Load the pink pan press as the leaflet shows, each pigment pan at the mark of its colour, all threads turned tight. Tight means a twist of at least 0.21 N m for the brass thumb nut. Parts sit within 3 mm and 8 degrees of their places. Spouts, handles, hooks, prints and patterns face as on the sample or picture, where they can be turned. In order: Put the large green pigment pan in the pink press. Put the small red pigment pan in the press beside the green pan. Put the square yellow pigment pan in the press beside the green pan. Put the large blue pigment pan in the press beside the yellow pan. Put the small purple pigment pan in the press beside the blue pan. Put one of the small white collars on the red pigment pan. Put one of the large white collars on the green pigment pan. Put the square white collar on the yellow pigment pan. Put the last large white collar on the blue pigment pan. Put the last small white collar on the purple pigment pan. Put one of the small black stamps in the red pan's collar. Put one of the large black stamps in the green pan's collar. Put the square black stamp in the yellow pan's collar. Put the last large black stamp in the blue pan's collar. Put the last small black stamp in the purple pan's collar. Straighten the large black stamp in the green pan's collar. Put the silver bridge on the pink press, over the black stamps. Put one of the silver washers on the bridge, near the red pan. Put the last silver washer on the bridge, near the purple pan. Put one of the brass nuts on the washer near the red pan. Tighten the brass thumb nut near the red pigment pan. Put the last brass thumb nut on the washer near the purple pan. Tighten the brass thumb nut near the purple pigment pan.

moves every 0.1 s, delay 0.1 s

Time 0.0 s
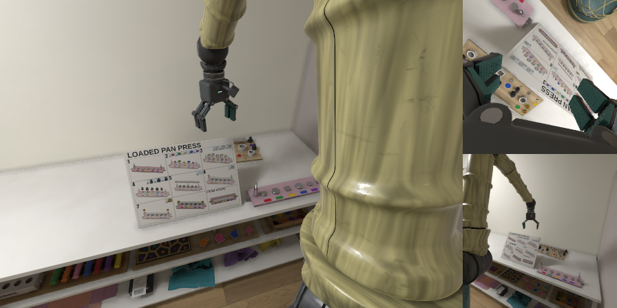C536 R488577401499600500424500436112e520457303 E460536

hold
R500498500
R500494500e500494500
R500489499e500488500
R500484499e500483500
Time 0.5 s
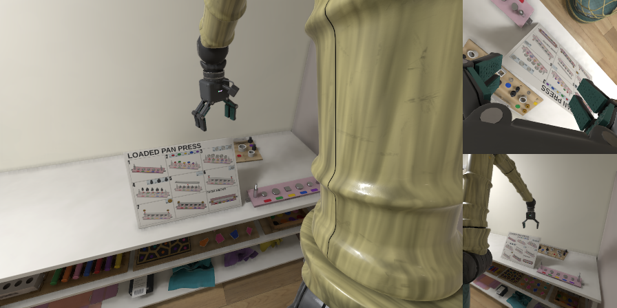C536 R488577401499600500424500436112e520457303 E460536

R500479499e500481499
R500474500e501479498
R500475500e501479499
R500479500e500479500
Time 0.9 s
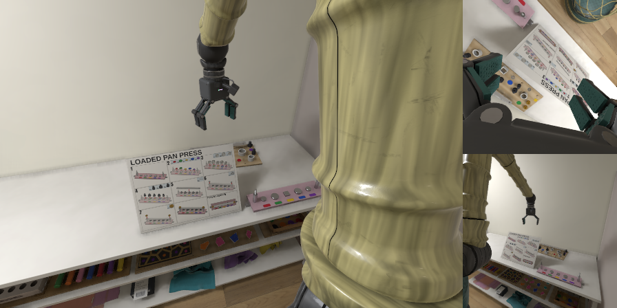C536 R488575401499600500424500436112e520456302 E460536

R499479500e500480500
R499480500e500480500
R500480499e500480500
R500481499e499480500
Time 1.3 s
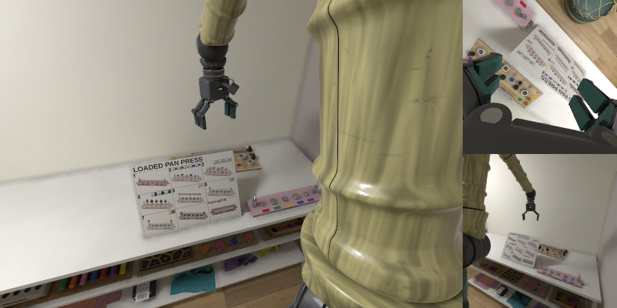C536 R488575401499600500424500436112e520456302 E460536

R500480499e500480500
R500479500e500480500
R500480500e500480501
R500481499e500480501
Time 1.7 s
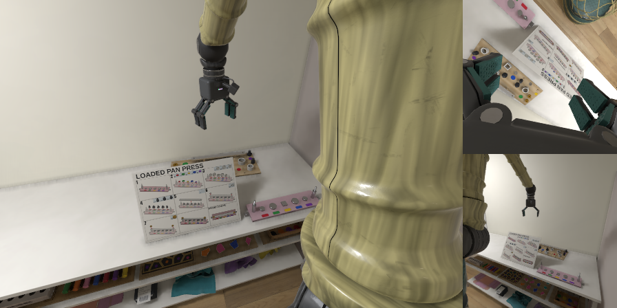C536 R488575401499600500424500436112e520456302 E460536

R499480499e500480500
R499480500e500480500
R500480500e500480500
R500480500e500480500
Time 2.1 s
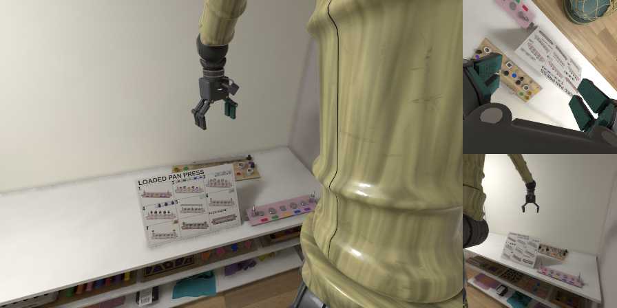C536 R488575401499600500424500436112e520456302 E460536

R500480499e500480500
R500480499e500480500
R500482500e499480501
R499486500e498481503
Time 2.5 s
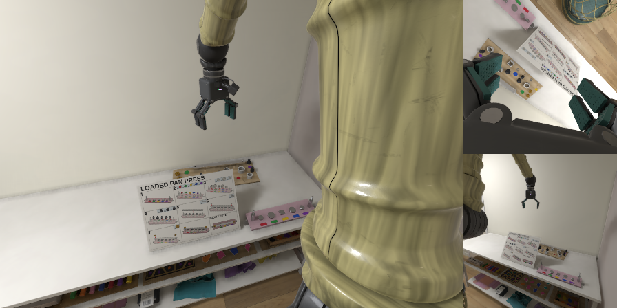C536 R488575401499600500424500436112e520456302 E460536

R499492500e499488502
Re500496501
hold
hold
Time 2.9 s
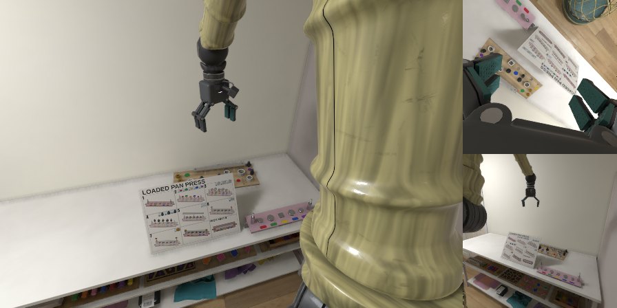C536 R488577401499600500424500436112e520457303 E460536

B501500500
B507500500
B517500500
B528500500
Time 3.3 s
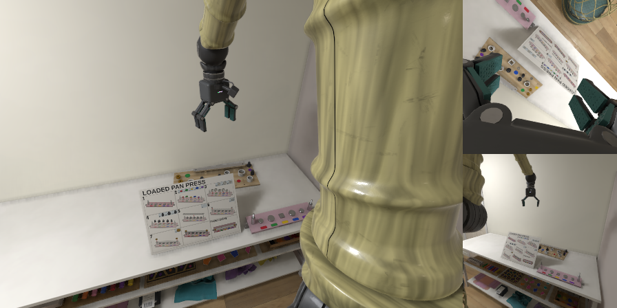C536 R487576401499600501424500436112e519457304 E460536

R497502503 B538500499
B546500499
B553500499
B558500499
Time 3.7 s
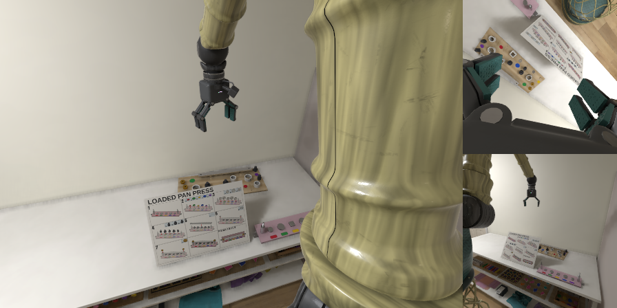C536 R488577401499600501424500436112e520457303 E460536

B562500499
B562500499
B562500499
B559500500
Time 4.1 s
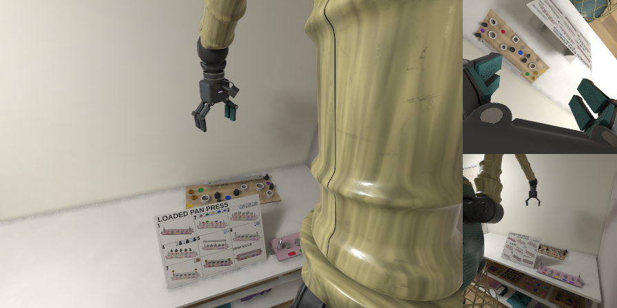C536 R488577401499600500424500436112e520457302 E460536

B555500500
B547500499
B539500499
B530500500
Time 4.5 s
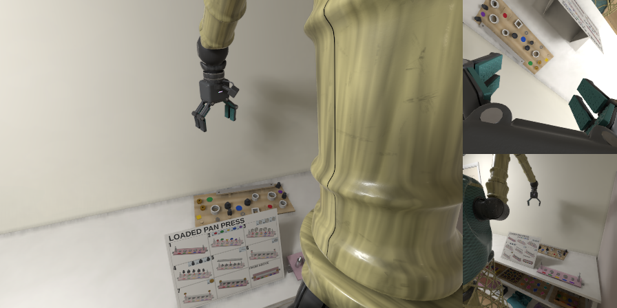C536 R488577401500600500424500436112e520457302 E460536

B519500500
B508500499
B502500495
B500500485
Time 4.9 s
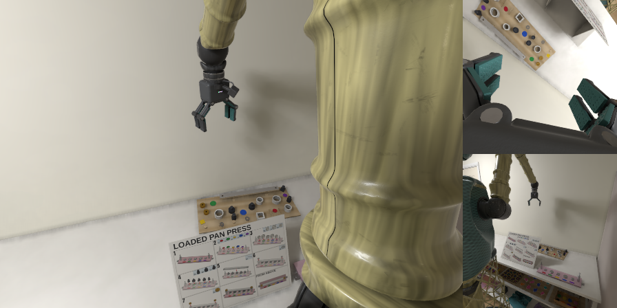C536 R488577401500600500424500436112e520457303 E460536

B499500472
R501500501 B499500460
R502500501 B500500450
R503499499 B500500441
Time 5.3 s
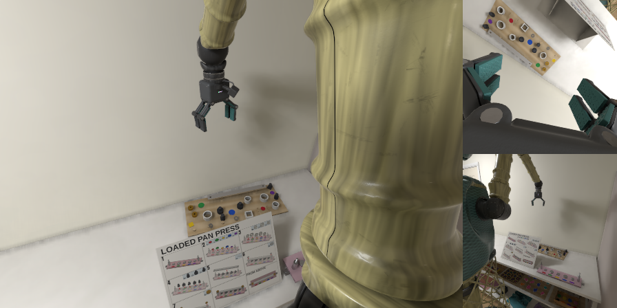C536 R488577401500600500424500436112e520457303 E460536

B499500433
B499500428
B500500426
R500500500 B500500425
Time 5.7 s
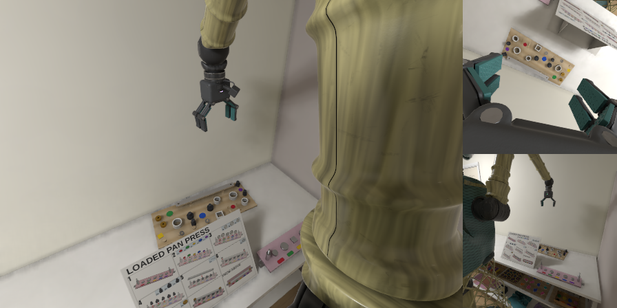C536 R488577401499600500424500436112e520457303 E460536

B500500424
B500500428
B500500431
B500500439
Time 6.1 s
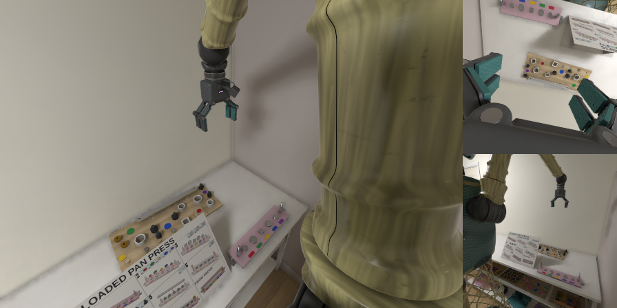C536 R488577401499600500424499436112e520457303 E460536

B500500446
B500500457
R498500499 B500500468
B500500480
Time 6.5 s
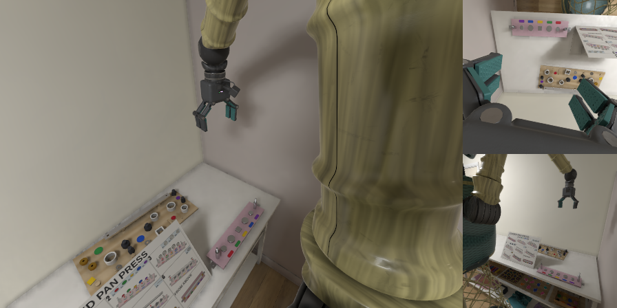C536 R488577401499600500424499436112e520457303 E460536

R497499499
hold
R498500500
hold
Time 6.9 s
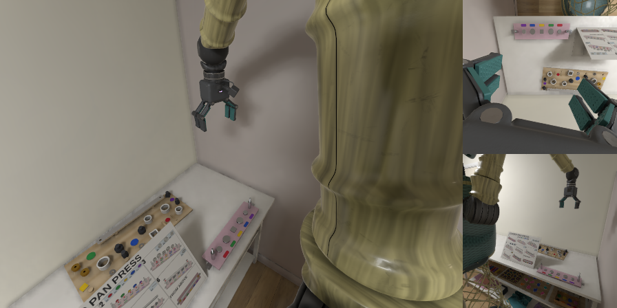C536 R488577401499600500424500436112e520457303 E460536

hold
hold
hold
hold
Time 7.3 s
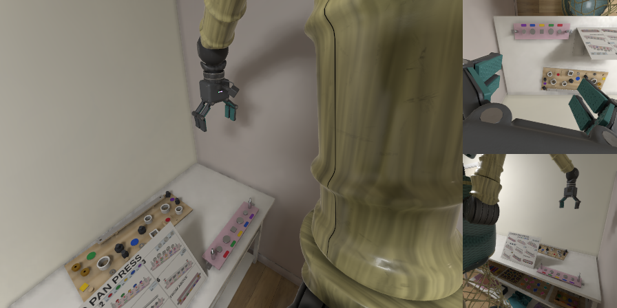C536 R488577401499600500424500436112e520457303 E460536

E508508
E531529
E558554
E573569
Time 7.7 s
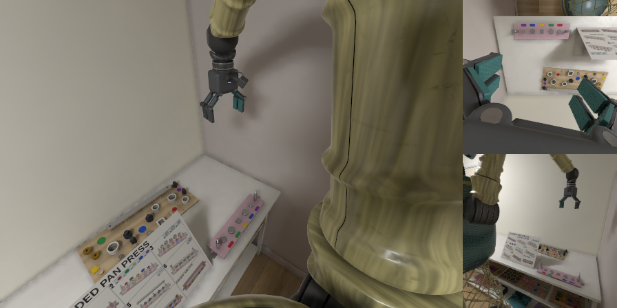C542 R506575402499600500417500444112e528455301 E466542

E567563
E543540
hold
hold
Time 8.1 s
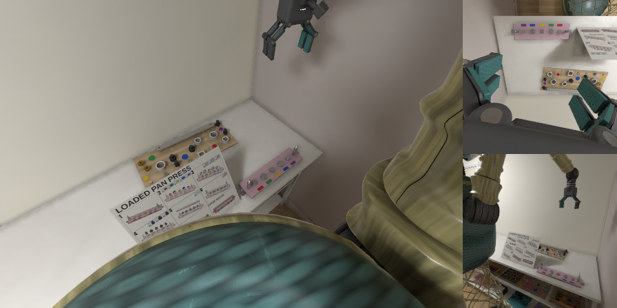C554 R545570399499600501407500464112e544450296 E479554

hold
hold
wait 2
R491506500500499500500
R481513500499498499500
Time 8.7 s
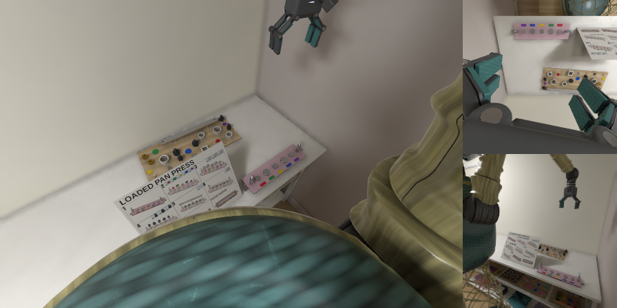C554 R546570399499600501406500465112e543450296 E480554

R469521501499496499500
R460527502500495500500
R457531501501495500500
R457531501500494501500
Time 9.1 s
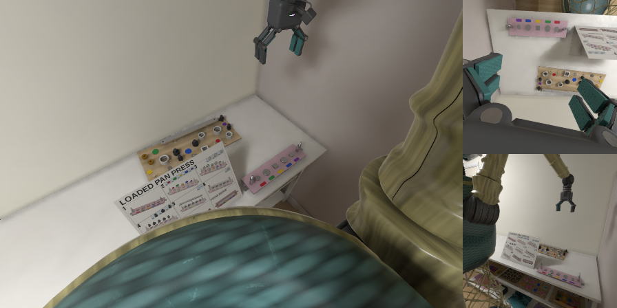C554 R532581399501600500409500459112e535454303 E480554

R457530501500494501500
R457531501500495501500
R457531501501495500500
R457530502501494500460
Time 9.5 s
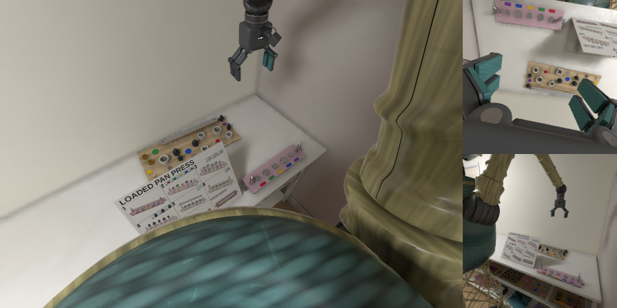C554 R513595400501600499412500452112e525459311 E480554

R456530501500494501460e475516518
R457530501500495501460
R457531502500495501460
R457531502501495501461
